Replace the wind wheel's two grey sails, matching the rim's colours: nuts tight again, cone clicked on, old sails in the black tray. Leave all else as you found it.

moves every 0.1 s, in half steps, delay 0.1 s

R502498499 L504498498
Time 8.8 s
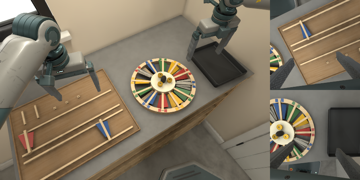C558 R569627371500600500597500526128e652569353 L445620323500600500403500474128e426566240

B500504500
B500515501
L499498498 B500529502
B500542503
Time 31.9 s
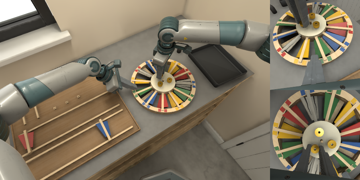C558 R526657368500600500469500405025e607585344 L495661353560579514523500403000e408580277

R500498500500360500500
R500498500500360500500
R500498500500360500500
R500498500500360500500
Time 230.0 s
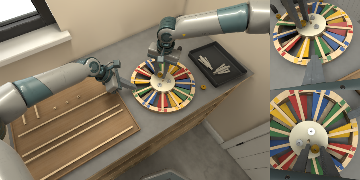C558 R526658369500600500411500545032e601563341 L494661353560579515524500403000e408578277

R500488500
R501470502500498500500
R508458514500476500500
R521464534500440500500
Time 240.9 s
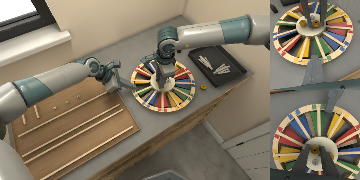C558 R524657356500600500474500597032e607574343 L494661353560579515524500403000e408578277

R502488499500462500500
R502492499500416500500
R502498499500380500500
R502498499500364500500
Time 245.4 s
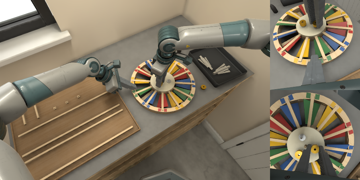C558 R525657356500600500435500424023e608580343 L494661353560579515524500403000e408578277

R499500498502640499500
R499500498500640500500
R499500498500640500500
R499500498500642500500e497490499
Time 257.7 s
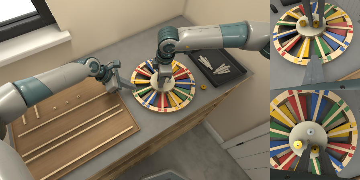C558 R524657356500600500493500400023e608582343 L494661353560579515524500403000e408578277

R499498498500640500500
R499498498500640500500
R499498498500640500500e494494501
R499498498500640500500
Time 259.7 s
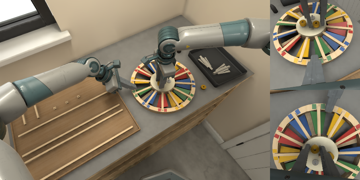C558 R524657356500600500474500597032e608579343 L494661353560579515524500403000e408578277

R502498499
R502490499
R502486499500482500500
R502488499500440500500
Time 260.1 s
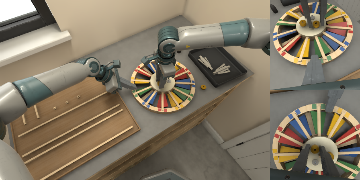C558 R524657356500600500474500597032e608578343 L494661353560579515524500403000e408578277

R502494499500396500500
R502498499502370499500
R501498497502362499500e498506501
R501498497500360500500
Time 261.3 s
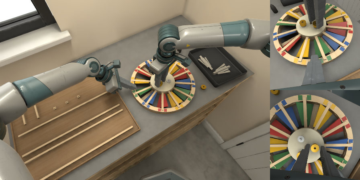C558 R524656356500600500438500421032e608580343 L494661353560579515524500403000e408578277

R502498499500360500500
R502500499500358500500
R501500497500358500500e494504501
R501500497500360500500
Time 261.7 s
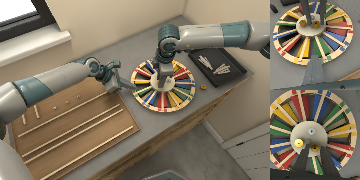C558 R524656356500600500519500402032e608582343 L494661353560579515524500403000e408578277

R499498498500360500500
R502498499500360500500
R502498499500360500500
R502498499500360500500e498506501
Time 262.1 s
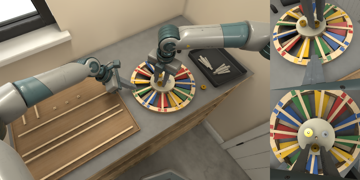C558 R524656356500600500592500460032e609583343 L494661353560579515524500403000e408578277

R499502498500378500500
R500508500500422500500
R501512497500464500500
R502508499
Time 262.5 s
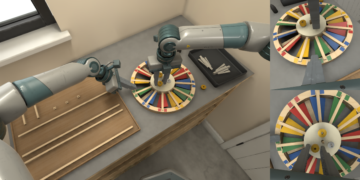C558 R524657356500600500597500524032e609584343 L494661353560579515524500403000e408578277

R502504499500498500468
hold
hold
hold
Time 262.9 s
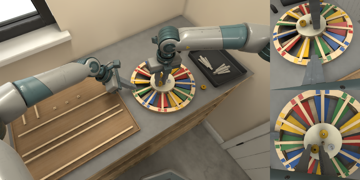C558 R524657356500600500597500526023e609584343 L494661353560579515524500403000e408578277

R501498497500518500500
R501498497500562500500
R501498497500606500500
R501498497500632500500e494496501
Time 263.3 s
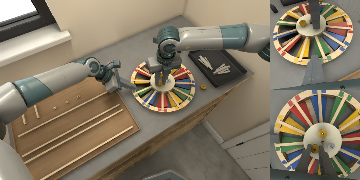C558 R524657356500600500600500505023e609584343 L494661353560579515524500403000e408578277

R501498497500638500500
R499498498500640500500
R499500498500640500500
R499500498500640500500
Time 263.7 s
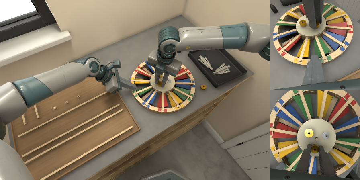C558 R525658356500600500578500437023e609584343 L494661353560579515524500403000e408578277

R499500498500640500500e494498501
R499498498500640500500
R499498498500640500500
R499498498500640500500
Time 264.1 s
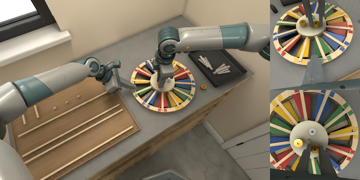C558 R525658356500600500493500400023e608583343 L494661353560579515524500403000e409578277

R499498498500640500500e496492500
R499500498500640500500
R500500500500640500500
R500498500500640500500
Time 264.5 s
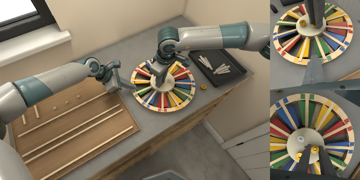C558 R525658356500600500427500432023e608582343 L494661353560579515524500403000e408578277

R500498500501642502500
R500498500501642502500
R500498500500640500500
R500500500500640500500e496492500
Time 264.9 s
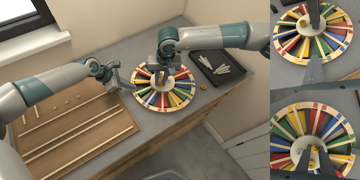C558 R524658356500600500402500521023e608582343 L494661353560579515524500403000e408578277

R500500500500640500500
R500500500502640499500
R502500499502622499500
R502500499500580500500
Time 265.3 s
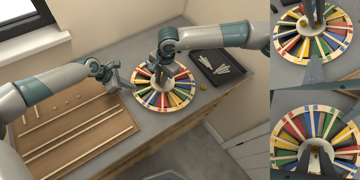C558 R524658356500600500443500582023e608580343 L494661353560579515524500403000e408578277

hold
hold
hold
hold
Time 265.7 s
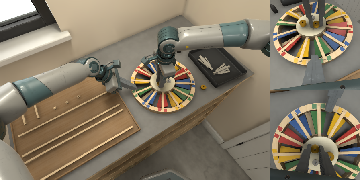C558 R524658356500600500474500597023e608580343 L494661353560579515524500403000e408578277

R502498499500500500510
R502498499500500500509
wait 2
R499496498
R499490498
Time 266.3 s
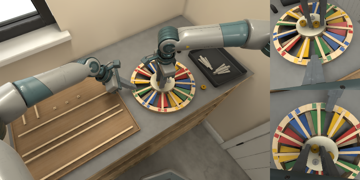C558 R525658356500600500475500597032e608580343 L494661353560579515524500403000e408578277

R499484498500484500500
R501486497500444500500
R501494497500404500500
R502498499500380500500
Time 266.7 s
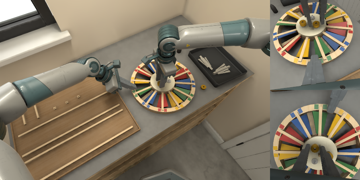C558 R524656356500600500464500593032e608579343 L494661353560579515524500403000e408578277

R502500499500374500500
R502498499500372500500
R501498497500372500500e500502500
R499498498501370502500
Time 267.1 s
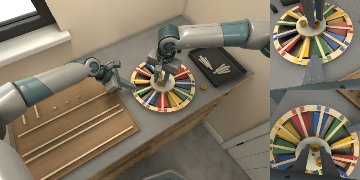C558 R525656356500600500410500544032e608581343 L494661353560579515524500403000e408578277

R500498500501372502500
R500498500500372500500
R502498499500372500500
R501500497500370500500
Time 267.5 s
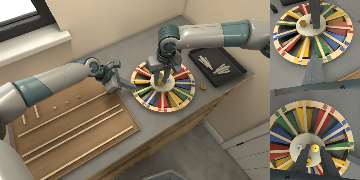C558 R524656356500600500405500468032e608581343 L494661353560579515524500403000e408578277

R501500497500372500500
R501500497500372500500e494502501
R502498499500372500500
R502498499500372500500
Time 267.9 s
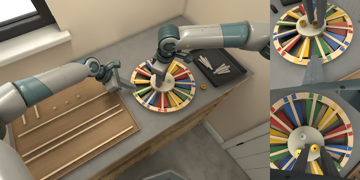C558 R524656356500600500456500410032e608582343 L494661353560579515524500403000e408578277

R502502499500388500500
R502510499500428500500
R499512498
R499510498
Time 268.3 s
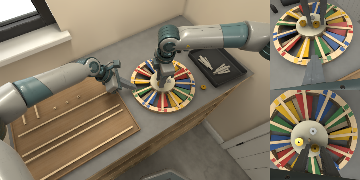C558 R525657356500600500524500403032e608584343 L494661353560579515524500403000e408578277

R499504498500498500468
R502500499
hold
hold
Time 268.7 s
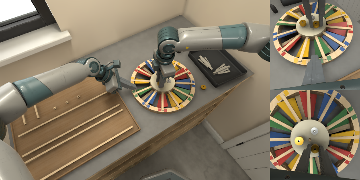C558 R524658356500600500526500403023e608584343 L494661353560579515524500403000e408578277

R502498499500516500500
R502498499500558500500
R502498499500596500500
R502498499500620500500e500496500
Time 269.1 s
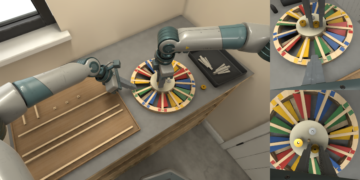C558 R524658356500600500498500400023e608584343 L494661353560579515524500403000e408578277

R502498499500626500500
R502498499500628500500
R501498497500628500500
R501498497500630500500
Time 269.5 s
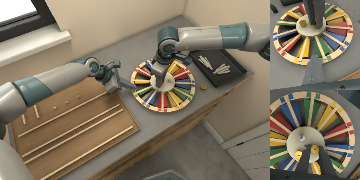C558 R524658356500600500429500430023e608583343 L494661353560579515524500403000e408578277

R501498497500630500500e496492500
R501498497500630500500
R501498497500630500500
R501498497500630500500
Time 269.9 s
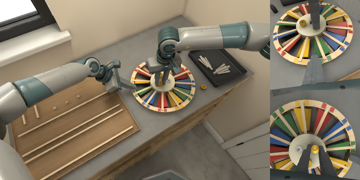C558 R524658356500600500400500490023e608582343 L494661353560579515524500403000e408578277

R499498498500632500500
R500498500500634500500
R500498500500634500500
R500498500500632500500
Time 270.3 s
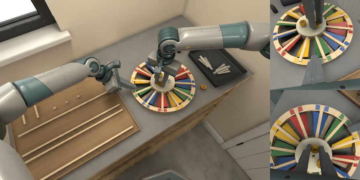C558 R524658356500600500423500563025e608582343 L494661353560579515524500403000e408578277

R500498500500614500500
R500498500500574500500
R502498499500538500500
hold
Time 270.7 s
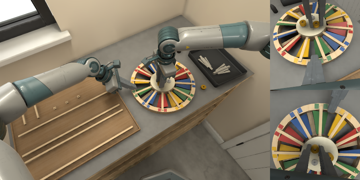C558 R524658356500600500471500596025e608582343 L494661353560579515524500403000e408578277

hold
hold
R500498500500500500510
R500498500500500500507
hold
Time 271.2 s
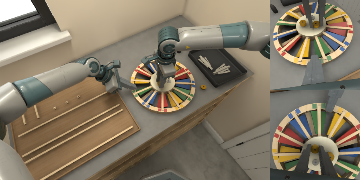C558 R524658356500600500474500597035e608582343 L494661353560579515524500403000e408578277

R501498497
R503492497
R506472498502496499500
R516458497502478499500
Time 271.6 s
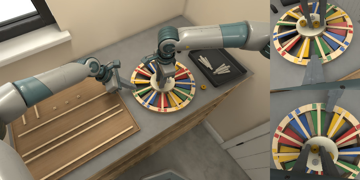C558 R524657356500600500474500597032e608581343 L494661353560579515524500403000e408578277

R540462498500440500500
R566476497500406500500e560490492
R585490500500382500500e580498487
R591496498500372500508e581502485
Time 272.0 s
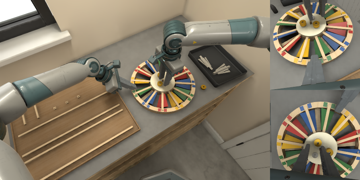C558 R532651356500600500440500580032e618578342 L494661353560578515524500403000e408578277

R591498498499368498500
R591498498499368498500
R589498499499370498500
R586500498500372500500
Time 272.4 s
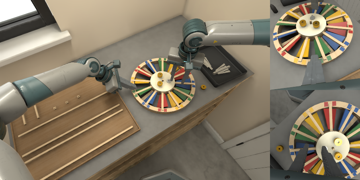C558 R546651356500600501402500522040e629579339 L494661353560579515524500403000e408578277

R584500498500374500500
R586500498500374500500e572504469
R586498498499374498500
R584498498499376498500
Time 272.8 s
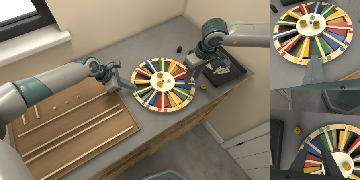C558 R561651356500600501415500447040e644581334 L494661353560579515524500403000e408578277

R582502497499380498500
R575508498500388500500
R556520498500418500500
R532530499500450500500
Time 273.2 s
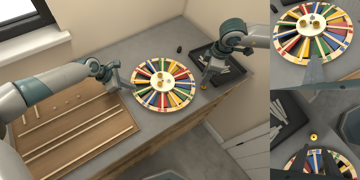C558 R577652356500600500479500402040e659583326 L494661353560579515524500403000e408578277

R513526499499478498500
R504516498
hold
hold
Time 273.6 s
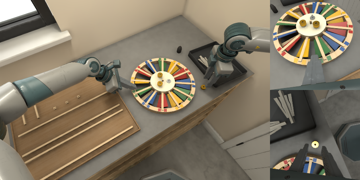C558 R580656356500600500494500400040e660585326 L494661353560579515524500403000e408578277

hold
R498514496500500500497
R498530496e495510504
R498544496e496516506
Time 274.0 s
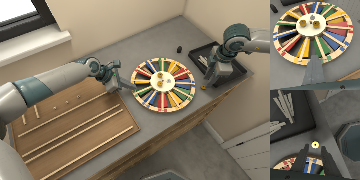C558 R580658356500600500494500400037e660585326 L494661353560579515524500403000e409578277

R499546498e495516504
R499542498
R499532498
R499518498
